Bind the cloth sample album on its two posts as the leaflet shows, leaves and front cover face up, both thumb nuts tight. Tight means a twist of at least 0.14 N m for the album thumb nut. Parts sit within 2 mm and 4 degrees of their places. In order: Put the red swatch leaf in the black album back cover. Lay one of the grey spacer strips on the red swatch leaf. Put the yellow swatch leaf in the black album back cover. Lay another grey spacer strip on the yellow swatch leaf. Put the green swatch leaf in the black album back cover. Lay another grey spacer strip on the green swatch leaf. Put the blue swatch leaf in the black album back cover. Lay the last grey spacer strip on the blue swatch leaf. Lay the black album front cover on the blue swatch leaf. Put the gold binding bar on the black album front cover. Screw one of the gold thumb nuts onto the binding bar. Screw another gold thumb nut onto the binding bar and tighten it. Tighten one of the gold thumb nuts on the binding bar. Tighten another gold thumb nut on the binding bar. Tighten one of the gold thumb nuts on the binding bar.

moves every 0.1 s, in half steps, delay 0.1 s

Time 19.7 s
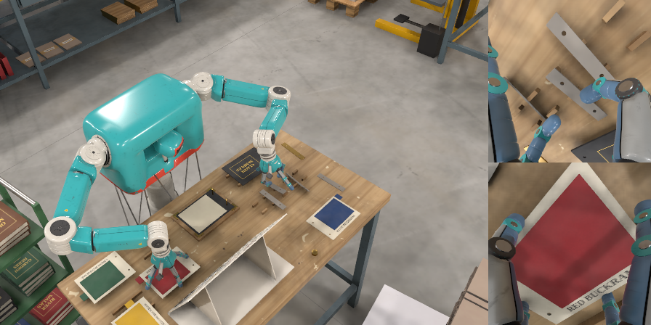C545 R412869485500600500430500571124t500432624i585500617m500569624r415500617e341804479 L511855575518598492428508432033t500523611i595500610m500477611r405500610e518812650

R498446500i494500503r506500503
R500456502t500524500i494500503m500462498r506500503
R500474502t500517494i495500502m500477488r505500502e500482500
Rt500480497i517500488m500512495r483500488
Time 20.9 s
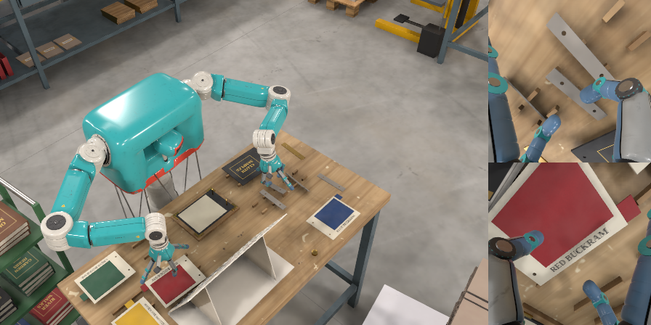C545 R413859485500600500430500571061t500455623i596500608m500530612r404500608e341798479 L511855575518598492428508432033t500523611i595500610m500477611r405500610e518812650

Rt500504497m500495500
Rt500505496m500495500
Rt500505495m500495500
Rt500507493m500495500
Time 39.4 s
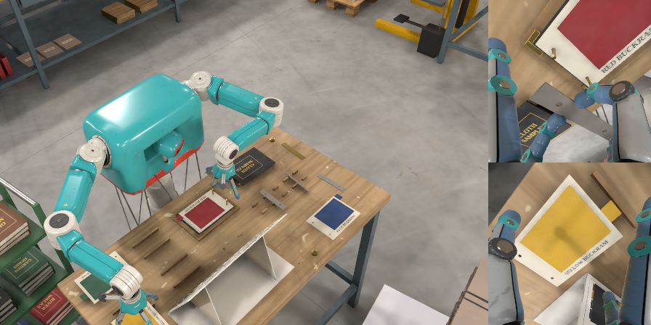C545 R397851437493599508572499569126t500427623i592500612m500572623r404500608e344797479 L460848568486598513427499431018t500516611i585500617m500485611r415500617e509804620

hold
L499518488500498502500
L500542476
L502552472500498502500
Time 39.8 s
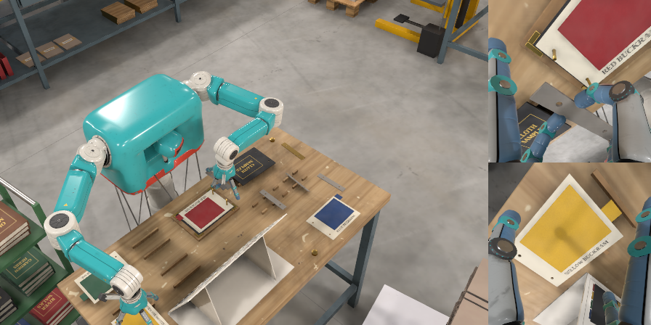C545 R397852437493599508572499569126t500427623i592500612m500572623r404500608e344797479 L460850567486598512428498431018t500516611i585500617m500485611r415500617e508805620

L502548474500498500500
L499532486
L498516496
L498508502
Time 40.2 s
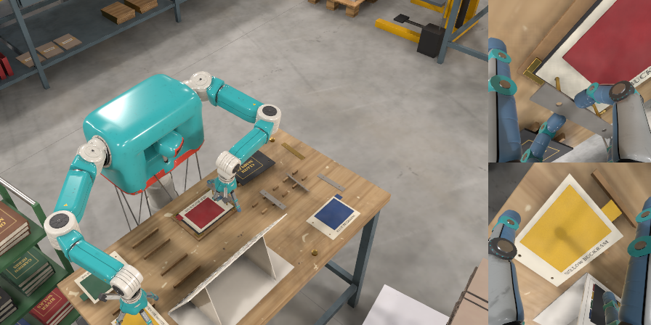C545 R397852437493599508572499569126t500427623i592500612m500572623r404500608e344797479 L460860562485598513429498430018t500516611i585500617m500485611r415500617e506811617

L500508502
L500508502
L498508500
L498512502
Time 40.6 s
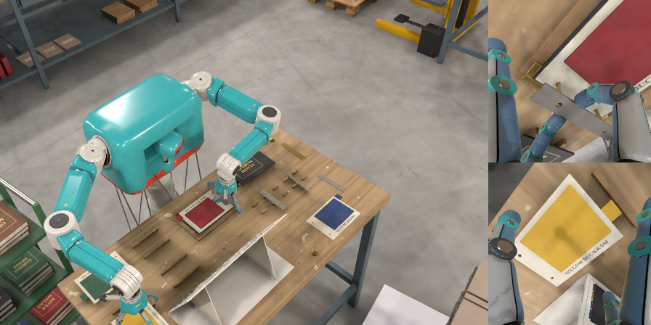C545 R397852437493599508572499569126t500427623i592500612m500572623r404500608e344797479 L460863562485598513429498430017t500516611i585500617m500485610r415500617e506812617

L498514502
Lt500498500m500503499
Lm500503499
hold
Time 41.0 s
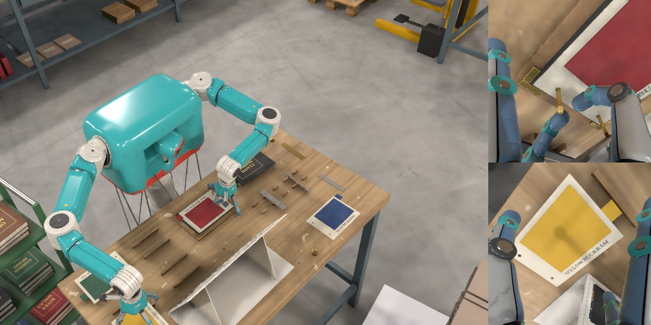C545 R397852437493599508572499569126t500427623i592500612m500572623r404500608e344797479 L460866562485598513429498430009t500513609i585500617m500490608r414500617e506813618

Lt500498500m500502500
Lm500502500
Lt500498502i511500491m500501504r489500491
Lt500497502m500501503
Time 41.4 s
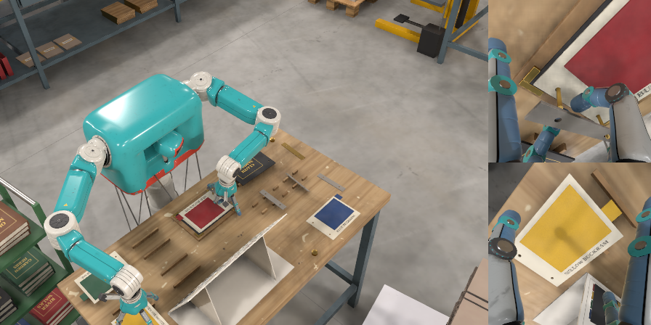C545 R397852437493599508572499569126t500427623i592500612m500572623r404500608e344797479 L460865562485598513429498430004t500511609i585500617m500492608r414500617e506813618

Lm500502502
Lt500496501m500504501
Ri502500498 Lt500495500m500504500
Lt500499499m500501499r498500498
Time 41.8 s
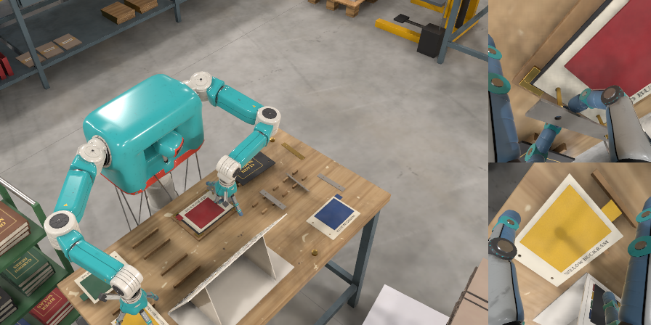C545 R397852437493599508572499569126t500427623i592500612m500572623r404500608e344797479 L460865562485598513429498430000t500507611i593500611m500494611r406500610e506813618

Ri504500496 Lt500496497i502500499m500506496r500500499
L498494500t500495496i498500501m500508494r503500502
L498492500t500495497i495500504m500507495r505500504
L498492500i495500504m500506496r504500503
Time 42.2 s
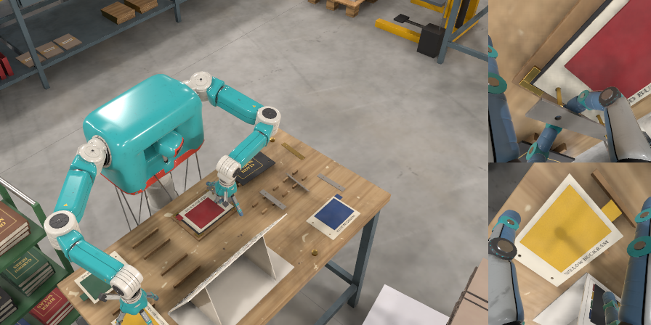C545 R397852437493599508572499569126t500427623i592500612m500572623r404500608e344797479 L460865562485598513429498430000t500505611i593500611m500496611r408500612e506813618

Li495500504r503500502
L498494500i494500504
L496496498
Li496500503r498500499
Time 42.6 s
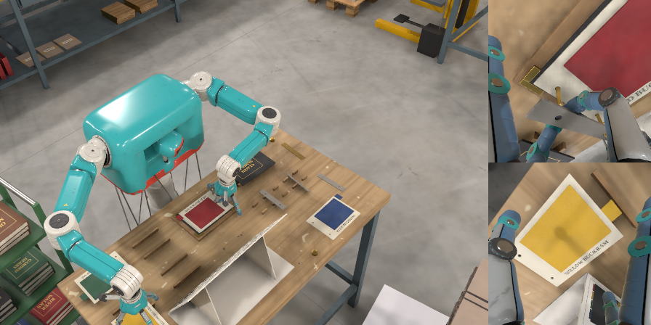C545 R397852437493599508572499569126t500427623i592500612m500572623r404500608e344797479 L460865562485598513429498430000t500505611i587500616m500496611r416500618e506813617

L498496500i495500503
Li497500502
Li499500500r499500499
Ri502500498 Li499500500
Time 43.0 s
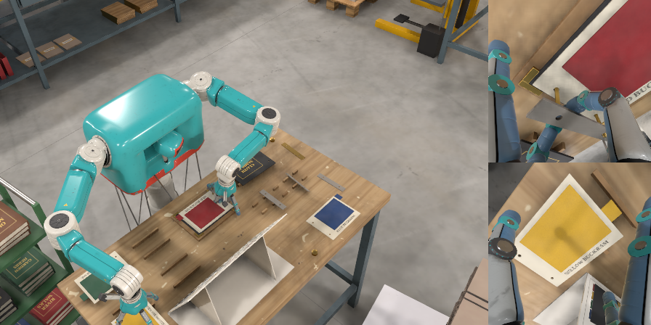C545 R397852437493599508572499569126t500427623i592500612m500572623r404500608e344797479 L460865561485598513429498430000t500505611i582500619m500496611r414500617e505813617

hold
L498500502i497500501r502500501
Ri502500498 L498502502i496500502r503500502
L498506500r504500502
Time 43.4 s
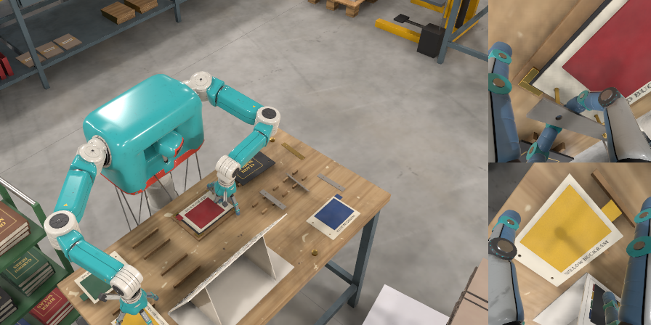C545 R397852437493599508572499569126t500427623i591500613m500572623r404500608e344797479 L460865561485598513429498430000t500505611i580500620m500496611r416500618e505813617

L498508500
Ri504500497 L498510500
L498510502r503500501
L498506502r503500502
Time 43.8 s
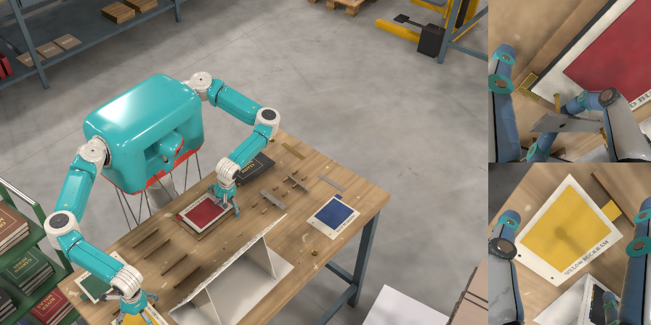C545 R397852437493599508572499569126t500427623i591500613m500572623r404500608e344797479 L460867561485598513429498430000t500505611i577500621m500496611r419500619e505814617

Ri503500497 Lr504500502
Ri503500497
Ri503500497 Lr504500502
hold
L500498502t500499498i502500499m500503497r501500501
L502498504t500507500i510500494m500493499r495500497
L502498506t500516501i517500489m500483501r492500495
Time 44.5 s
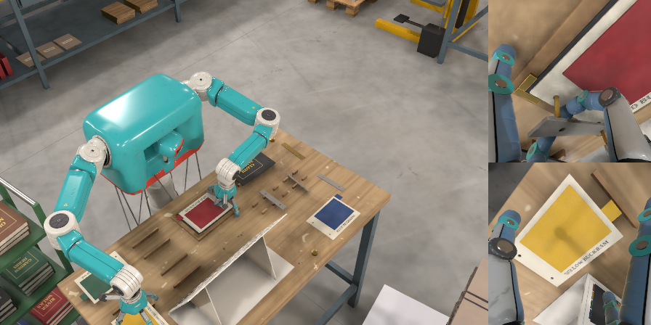C545 R397852437493599508572499569126t500427623i593500611m500572623r404500608e344797479 L460868561485598513429498430000t500506611i578500621m500496611r418500619e505815617

L502498506t500517501i516500489m500481501r487500491
L500496504t500513500i511500492r489500492
L500494504t500506500
hold
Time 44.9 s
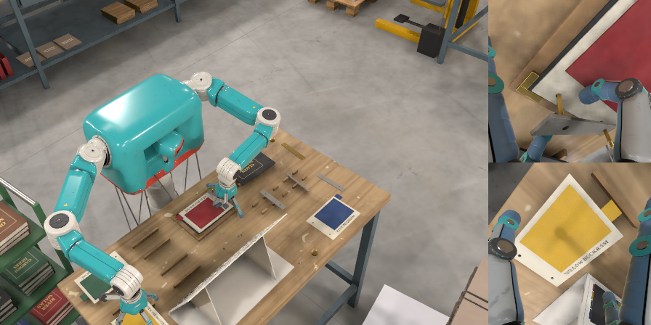C545 R397852437493599508572499569126t500427623i593500611m500572623r404500608e344797479 L460868562485598513429498430031t500523611i595500609m500478611r406500610e505815618

hold
L494494504498500498500
L487492511494498495500
L482488520491498489500
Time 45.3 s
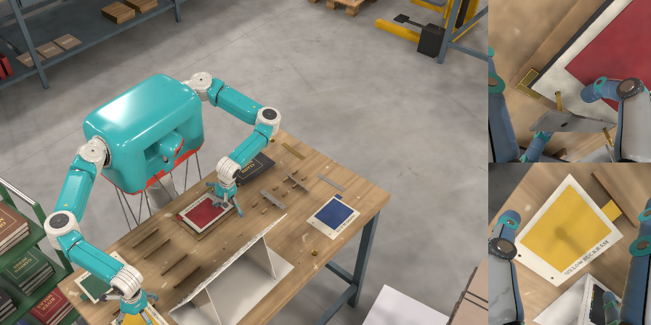C545 R397852437493599508572499569126t500427623i594500611m500572623r404500608e344797479 L460868563486598512429498430035t500524612i597500608m500476611r404500609e506815618

L476486524489498485500
L480488520485496483500
L487490513482498479500
L493494507480500478500
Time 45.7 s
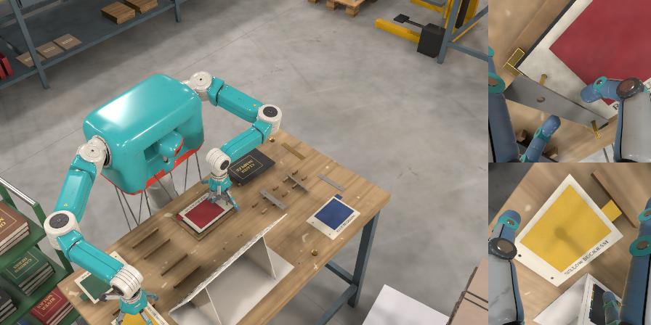C545 R397852437493599508572499569126t500427623i594500611m500572623r404500608e344797479 L456866567499600499430499429035t500524612i596500608m500476611r404500609e507812619

L494496504480500476500
L496496502482500481500
Ri503500497 L498496502489500487500
hold
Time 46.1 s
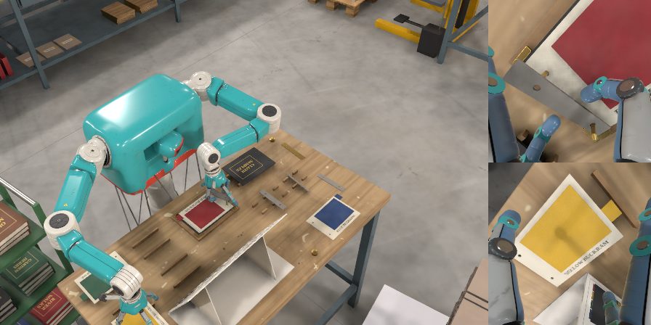C545 R397852437493599508572499569126t500427623i594500611m500572623r404500608e344797479 L455865567512599488430499429035t500524612i596500608m500476611r404500609e507810618

hold
L498498502500500500500
L498496500
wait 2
L498496502t500494500m500504500
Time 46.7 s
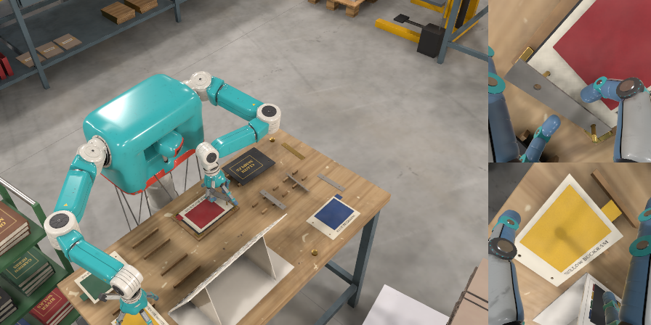C545 R397852437493599508572499569126t500427623i594500611m500572623r404500608e344797479 L455865567513598487430500428035t500524612i596500608m500476611r404500609e506810618

Lt500493500m500505500
Lm500505500
Lt500496500m500505500
Lt500497500m500505500
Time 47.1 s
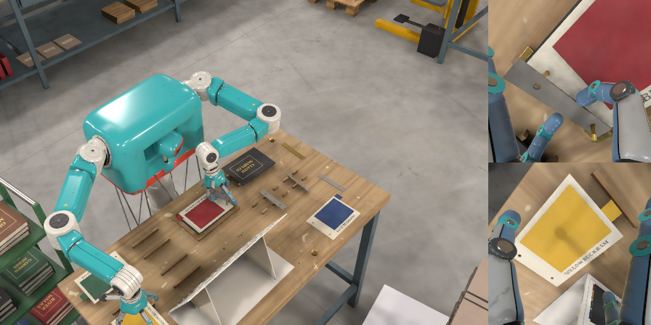C545 R397852437493599508572499569126t500427623i594500611m500572623r404500608e344797479 L455865567513598487430500429024t500518612i596500608m500481611r404500609e506810618

Lt500496500m500505500
Lt500501499m500503500
Lt500499498i499500501m500503498
Lt500497496i496500503m500506495r503500502
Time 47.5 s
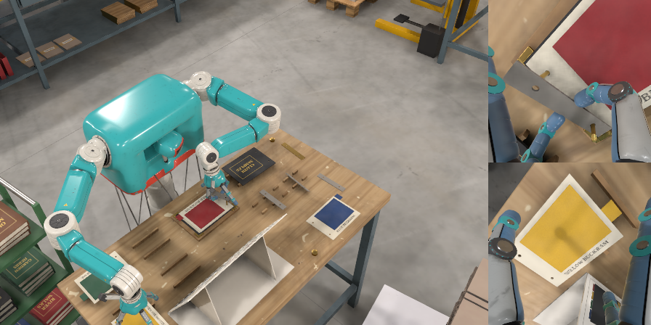C545 R397852437493599508572499569126t500427623i594500611m500572623r404500608e344797479 L455865567513598487430500429019t500517612i596500608m500484612r404500609e506810618

Lt500496497i494500505r506500505
Lt500496498
Li495500504m500505498r505500504
Li495500504r505500504
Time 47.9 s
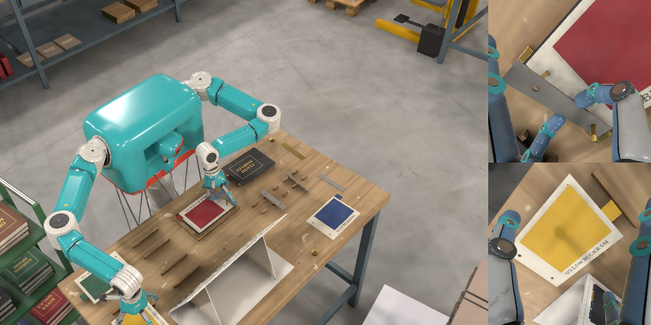C545 R397852437493599508572499569126t500427623i594500611m500572623r404500608e344797479 L455865567513598487430500429018t500516610i591500613m500485610r409500613e506810618

Li494500504r506500504
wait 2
Li496500502m500506497r503500502
Li496500502r504500502
Li495500502r503500502
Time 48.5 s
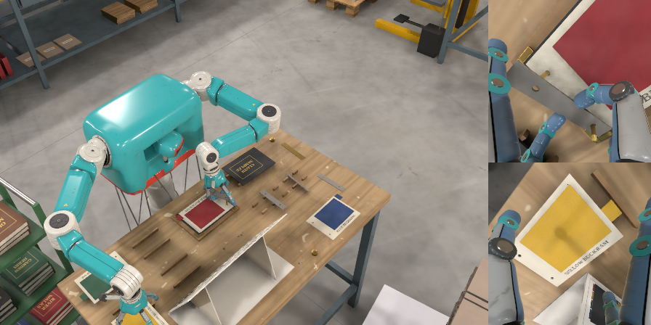C545 R397852437493599508572499569126t500427623i594500611m500572623r404500608e344797479 L455865567513598487430500429018t500516611i584500618m500485611r416500618e506810618

Li496500502
hold
hold
L498494500502500502500
L498492500506500505500i498500501r500500499
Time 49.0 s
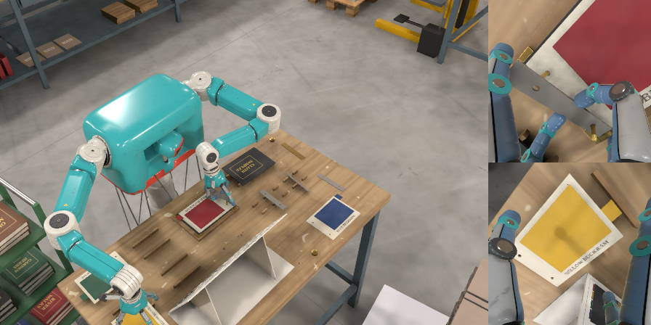C545 R397852437493599508572499569126t500427623i594500611m500572623r404500608e344797479 L455865567513598487430500429018t500516611i579500620m500485611r418500619e506810618

L500490500509500509500
L500490500509500511500m500506496r501500500
L500490500509500511500r504500502
L500490500509500509500
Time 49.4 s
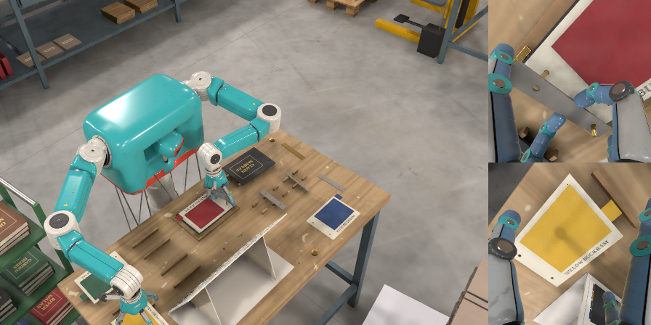C545 R397852437493599508572499569126t500427623i594500611m500572623r404500608e344797479 L455864567506600493430500429017t500516611i578500620m500485611r419500619e507810618

L500490500509500509500
L500490500509500509500
Ri503500497 L498492500511500511500
L498492500509500509500
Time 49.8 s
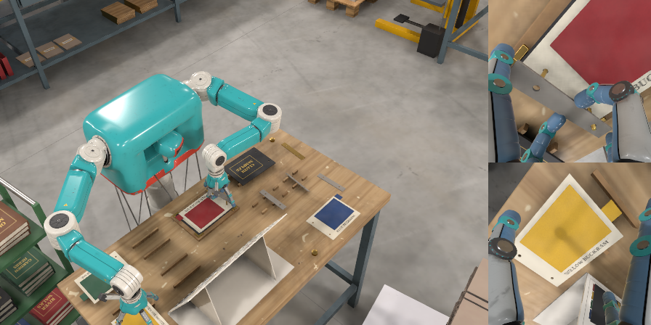C545 R397852437493599508572499569126t500427623i594500611m500572623r404500608e344797479 L455863567499600500430500429017t500516611i578500620m500485611r423500621e507810618

L498492500507500507500
L500494502504500504500
L500496502502500502500
hold
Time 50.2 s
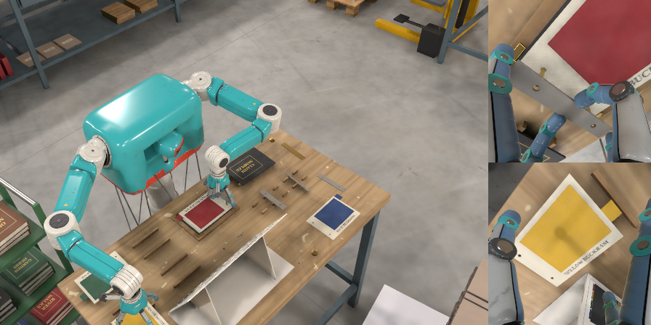C545 R397852437493599508572499569126t500427623i594500611m500572623r404500608e344797479 L455862567495600505430500429017t500516611i578500620m500485611r423500621e507810618

hold
L498496500500502500500
hold
hold
